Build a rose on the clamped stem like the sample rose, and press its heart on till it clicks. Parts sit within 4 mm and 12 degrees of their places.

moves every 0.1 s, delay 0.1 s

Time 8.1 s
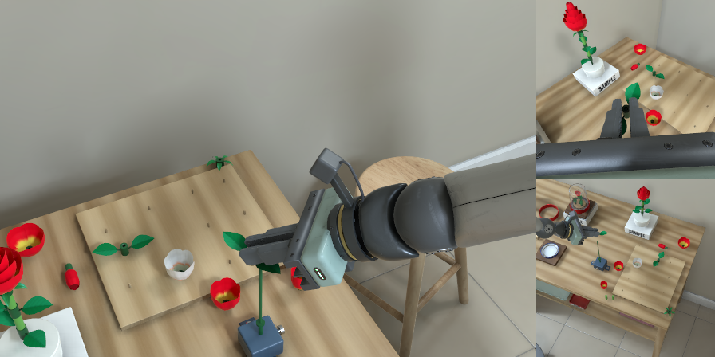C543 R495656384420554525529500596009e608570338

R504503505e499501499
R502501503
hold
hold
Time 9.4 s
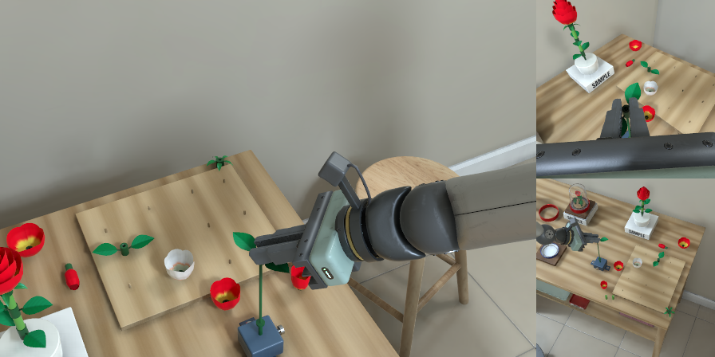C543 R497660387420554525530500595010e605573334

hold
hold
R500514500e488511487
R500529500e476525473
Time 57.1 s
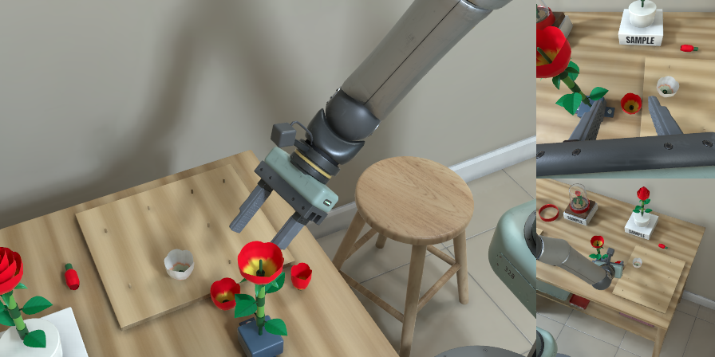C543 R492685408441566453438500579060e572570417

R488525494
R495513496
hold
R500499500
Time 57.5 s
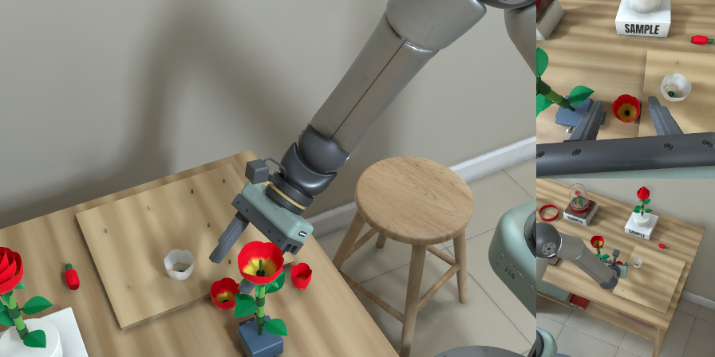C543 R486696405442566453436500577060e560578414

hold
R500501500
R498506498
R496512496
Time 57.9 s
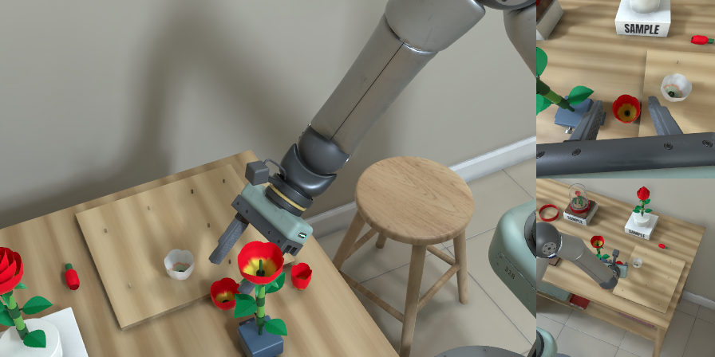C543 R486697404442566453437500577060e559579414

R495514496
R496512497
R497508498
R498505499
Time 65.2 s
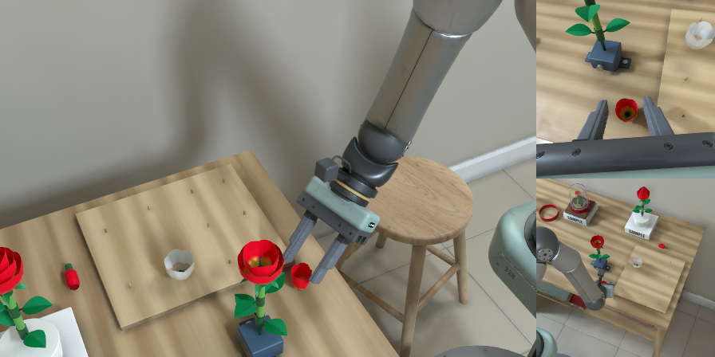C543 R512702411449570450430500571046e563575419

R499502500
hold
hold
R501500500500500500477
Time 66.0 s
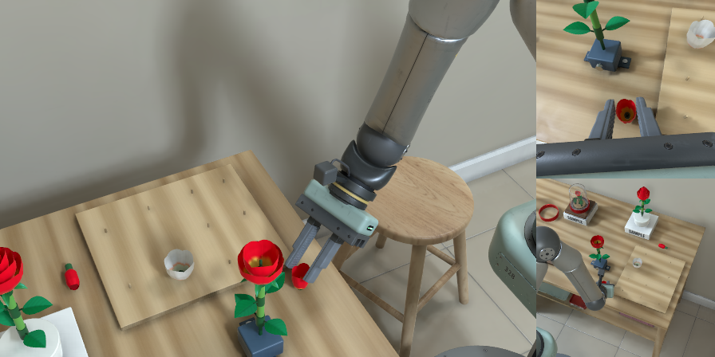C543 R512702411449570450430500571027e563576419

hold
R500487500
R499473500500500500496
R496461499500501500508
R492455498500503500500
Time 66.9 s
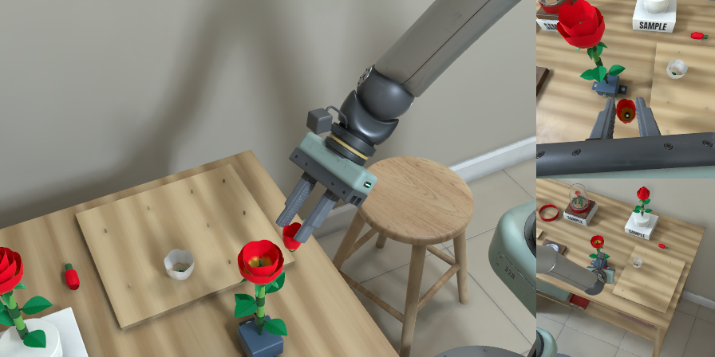C543 R507676410446570454435500576027e591562420

R482455487500508500500
R482457483500508500500
R484461476499508500500
R487467469499507500500
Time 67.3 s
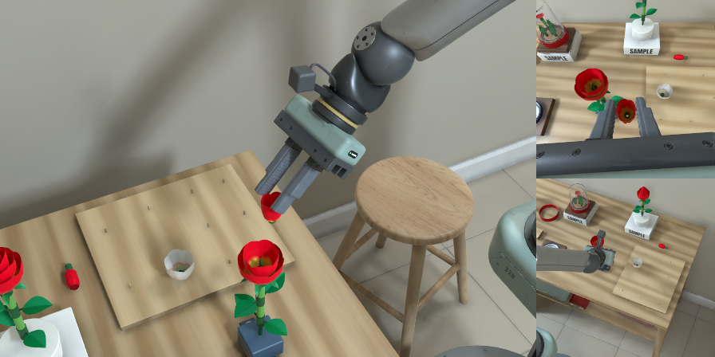C543 R499656404441571461444500583027e606559421

R493482462500506500500
R499497460500505500500
R501511473
R501518489
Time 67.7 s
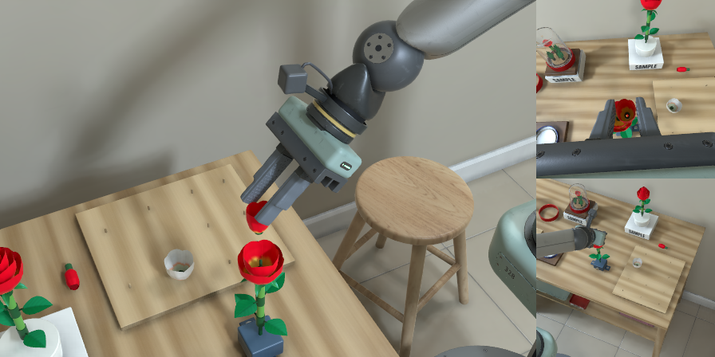C543 R496648387437570467453500588027e608559419

R501512498
R501504500
hold
hold
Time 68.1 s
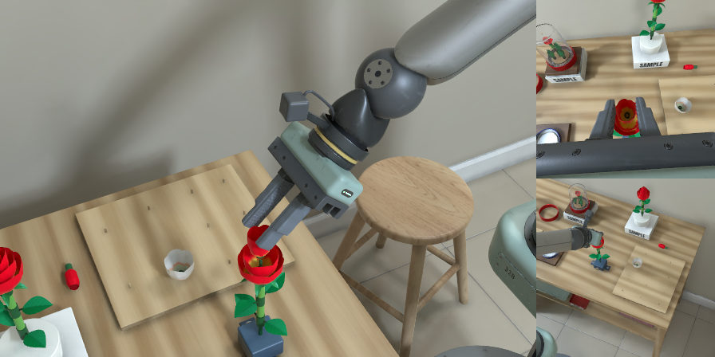C543 R497652386437570466453500588027e606559419

R500501500
R500503500
R500505500
R501505500
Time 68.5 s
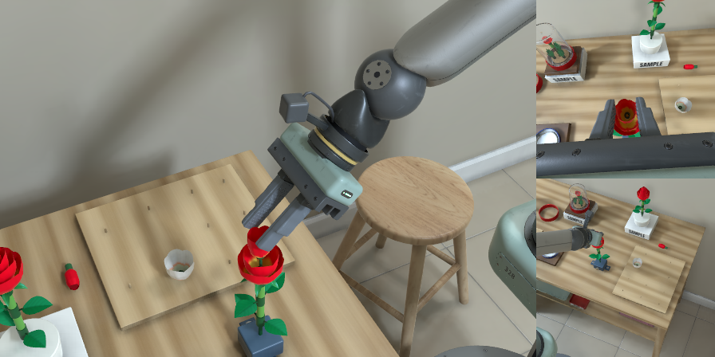C543 R496653386438571466453500588027e606559418

R501505500
R500506500
R500506500
R500505500
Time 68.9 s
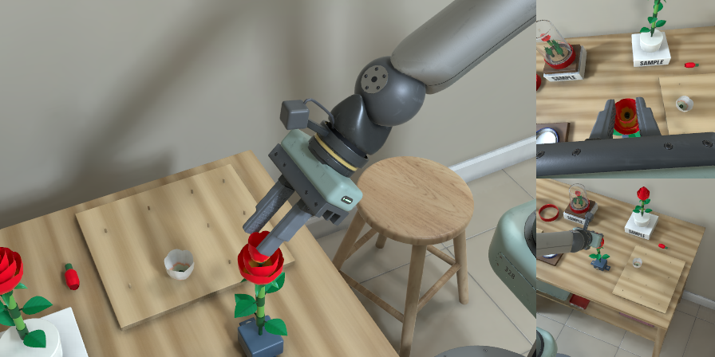C543 R497655386438571466453500588027e604559418

R500505500
R500506500
R500506500
R500504500500500500514
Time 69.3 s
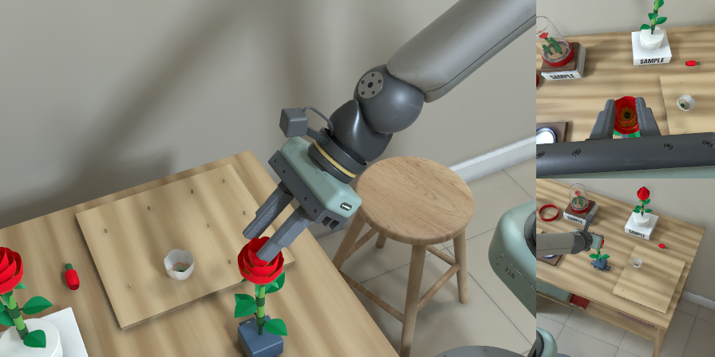C543 R497658386438571466453500588027e603560417

R500502500
hold
hold
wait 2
R505491507500498499500
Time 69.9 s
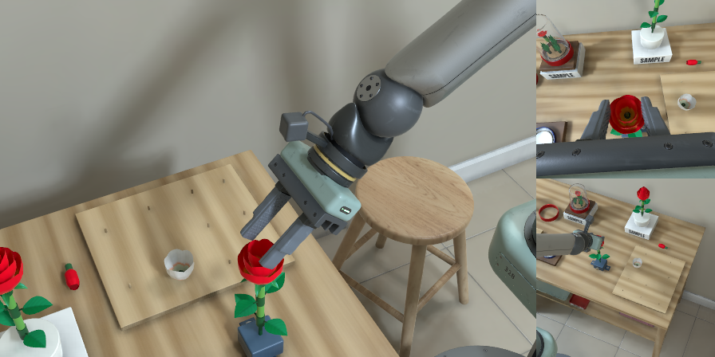C543 R497659386438571466453500588041e602560417

R506484516501495498500
R494486527504491495500
R477495533506486492500
R466505534508482490500
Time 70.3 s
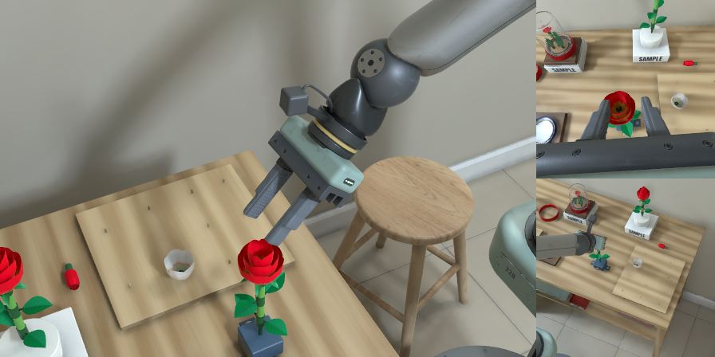C543 R497653392443574464446500584041e604559419

R462511530510480490500
R459517523512479491500
R458520519513478491489
R458523514514476492500
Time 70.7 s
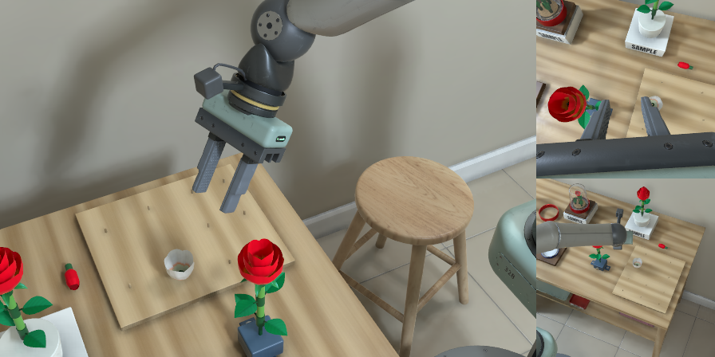C543 R478659406470588463421498561040e573570415

R457526511515475493500
R458528507516475495500
R458529504517475497500
R459530501517475500500
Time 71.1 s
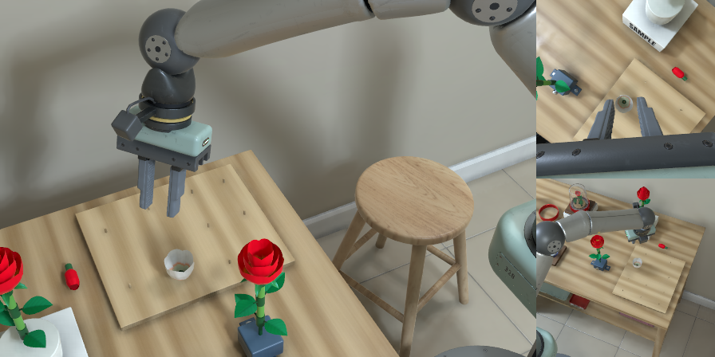C543 R461670411490596476405497530030e553585412

R459533499517475501500
R460535497516476502500
R460536496515477504500
R463536496514479505500
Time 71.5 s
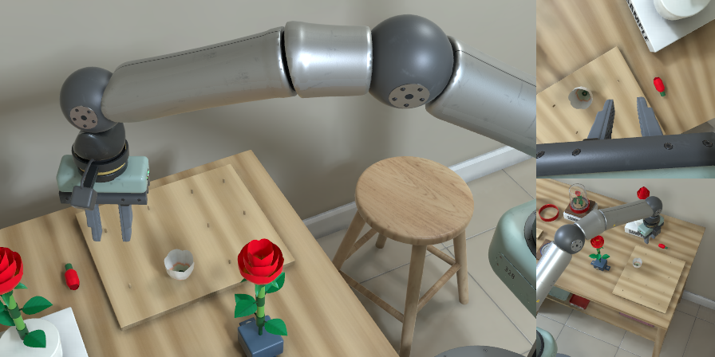C543 R444684411495600499401495491030e535608407

R466537494512481506500
R475532495508486505500
R484523497505491504500
R492511499
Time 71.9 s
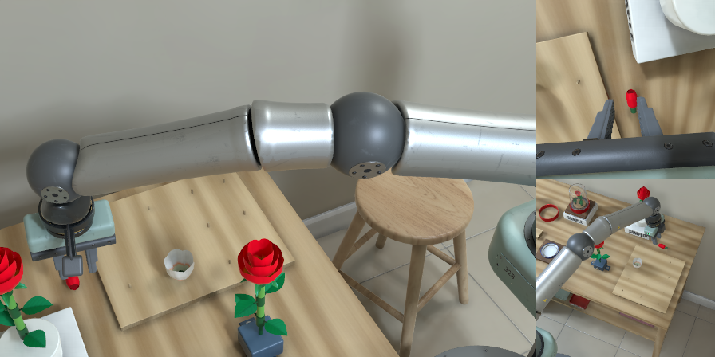C543 R429702409487598515408493461030e526632404

R497503499
R499499500
hold
R500501500
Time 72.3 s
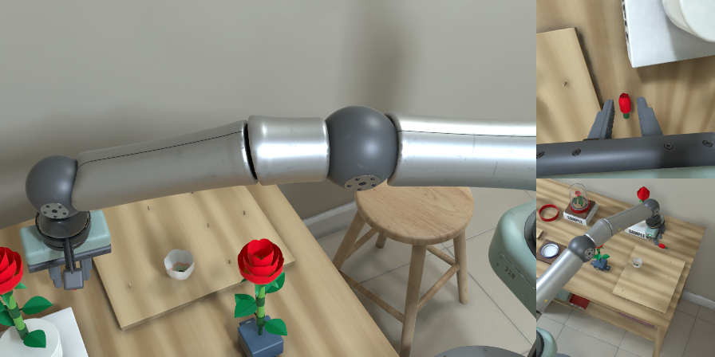C543 R428704409485598516409492459030e526633404

R499507501
R498513501500501500500
R498515502
R499514502
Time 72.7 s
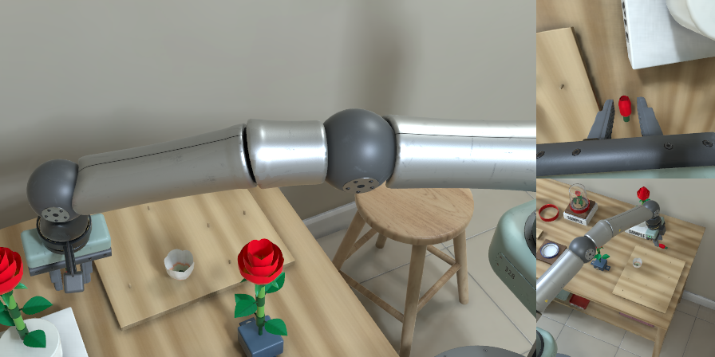C543 R427707409485598516409492460030e525637405

R500509502
R500506501
hold
hold
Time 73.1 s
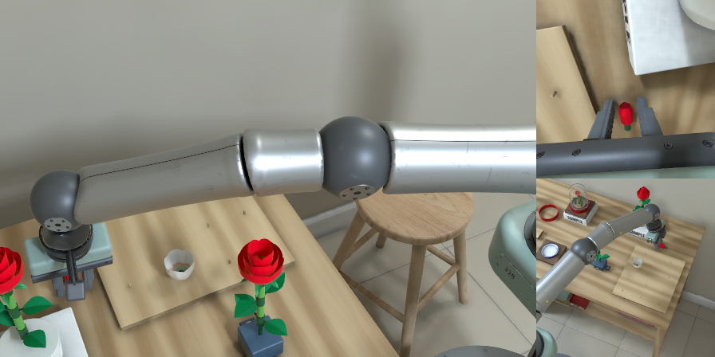C543 R427711410485598516409492460030e525638405

R500499500500500500482
hold
hold
hold
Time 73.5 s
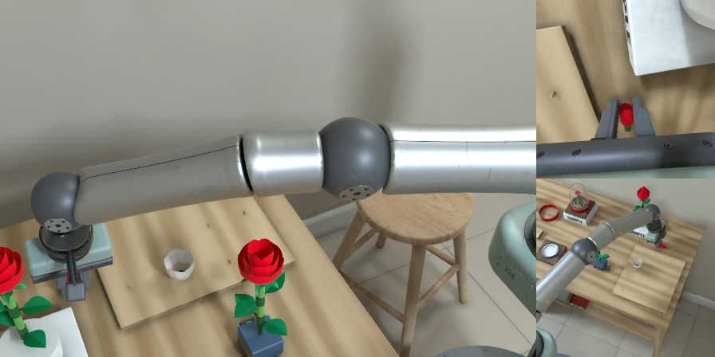C543 R427711410485598516409492460018e525638405

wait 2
R502488500499502499500
R506475499496504498500
R514464496491507497500
R523459494486512495500
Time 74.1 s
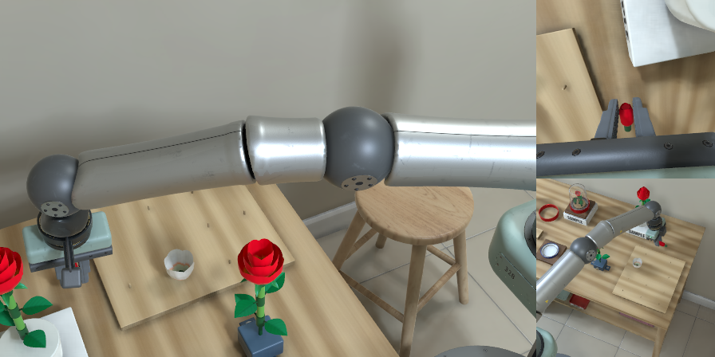C543 R429704409487598512407492464018e526635405

R528457492482515494500
R529458491479516494500
R529460491478517495500
R530461491477518496500e525452516
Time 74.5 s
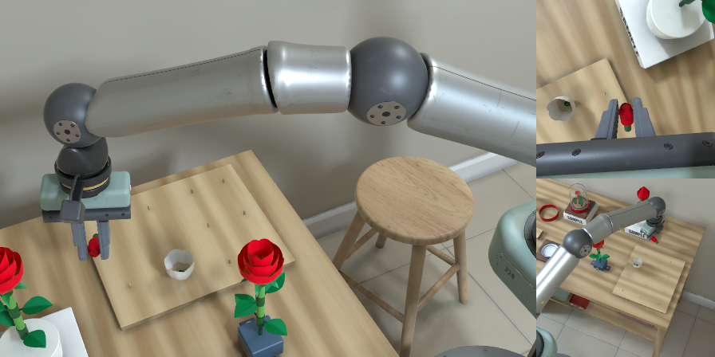C543 R441685406495599486401493489018e532613410

R531463491476518498500e530451516
R530464490476518500500
R530466490476518502500
R531467490476518504500
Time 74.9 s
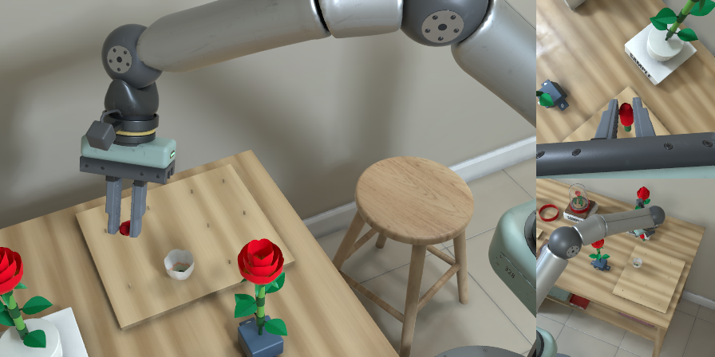C543 R456667401485585450403496522018e550587420

R532468490477518506500
R533469489478517508500
R535470487479517510500
R537471486480517510500
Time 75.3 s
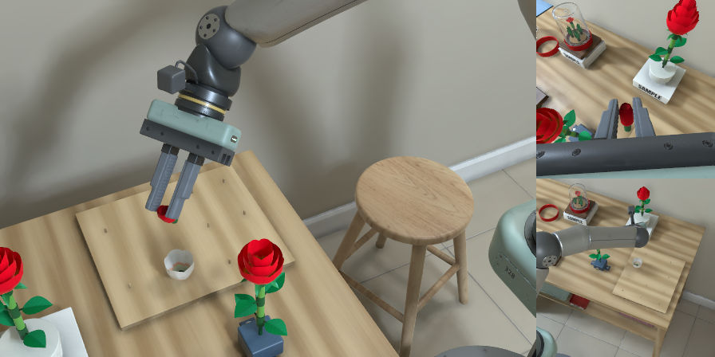C543 R469654397463564433411497546018e566573425

R539474485481516511500
R540478484483515512500
R540485483486513511500
R538493483488511510500
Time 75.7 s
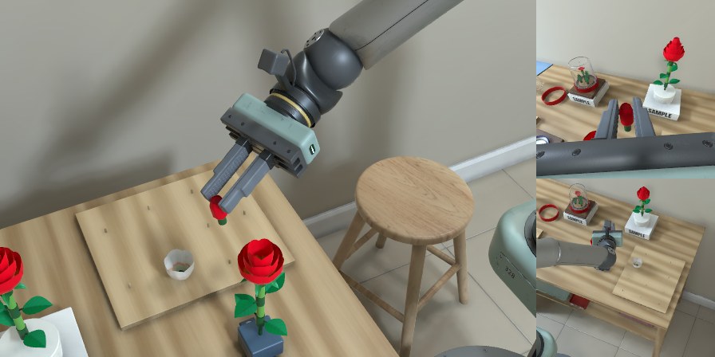C543 R487643390437537431426498567018e589563425

R527504488492508508500
R515511494496505505500
R505509497498502502500
R501503499
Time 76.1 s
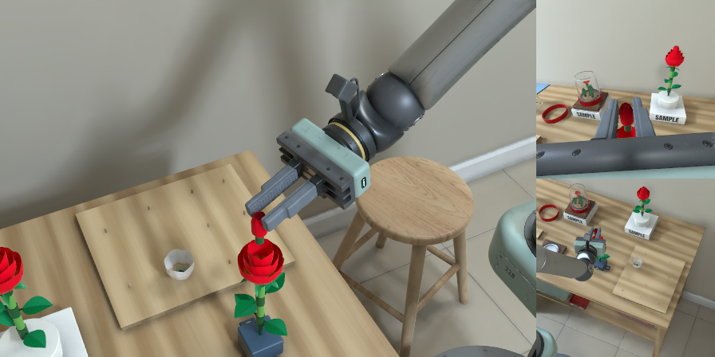C543 R497645386427523436434498575018e596561423

R500501500
hold
R500501500
R500506500
R500512500
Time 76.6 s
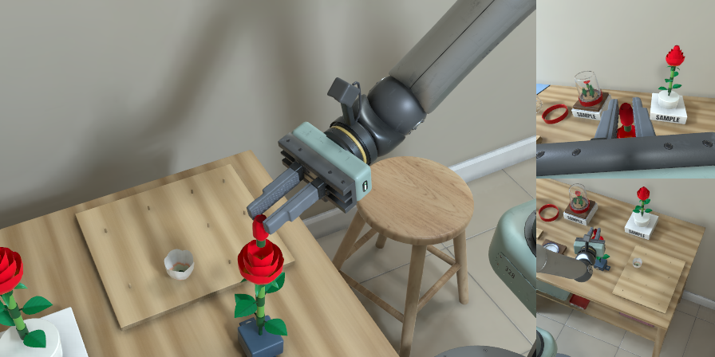C543 R497646386427523436434498575018e595561423

R500514500
R500512501
R500507501
hold
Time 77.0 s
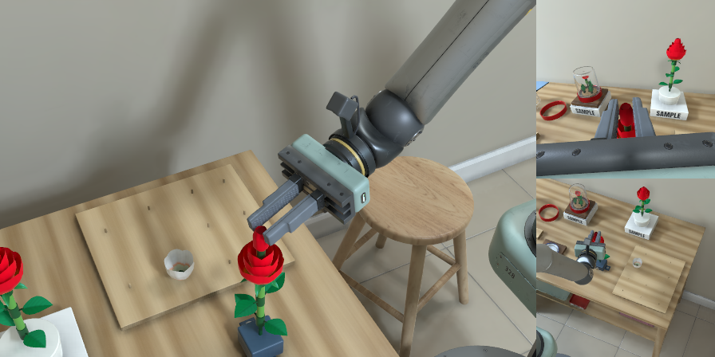C543 R497651386427523436434498575018e590562423

hold
hold
R500502499
R500505499
R500506500
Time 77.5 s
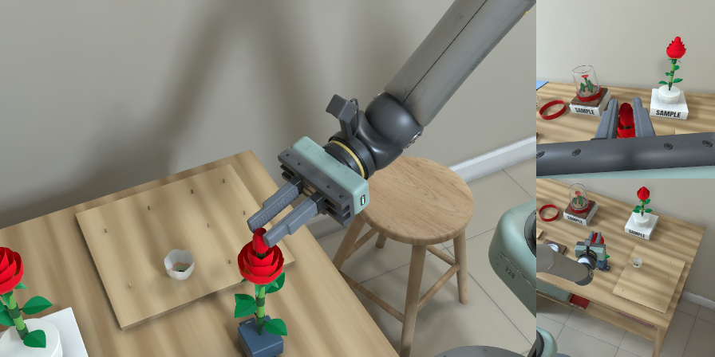C543 R497652386427523436434498575018e589562423

R500505500
R500505500
R500506500
R500506500
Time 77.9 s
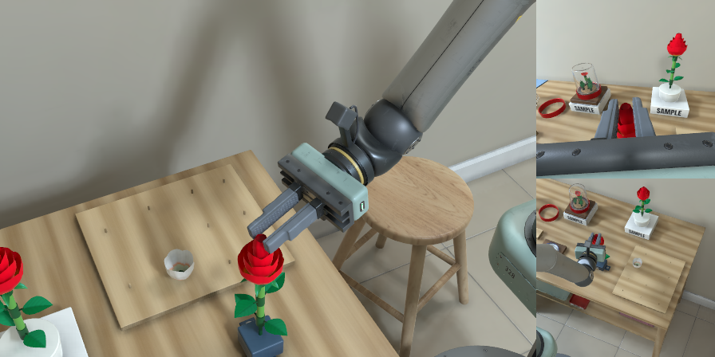C543 R497654386427523436433498575018e587563424

R500505500
R500508500
R500509500
R500509500
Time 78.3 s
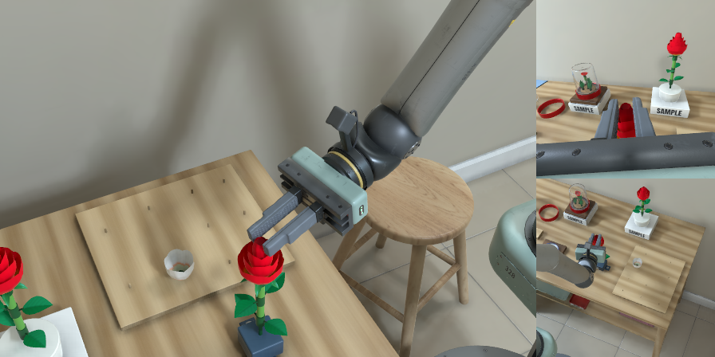C543 R497655386427520435434498575018e584564424

R500501500501500499500
R500500500501500498500
hold
hold
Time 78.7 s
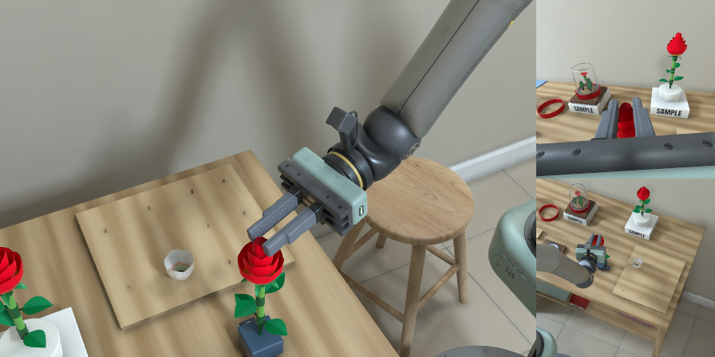C543 R497656386427521435434498575018e585564424

hold
hold
R500500499500500499518
hold
hold
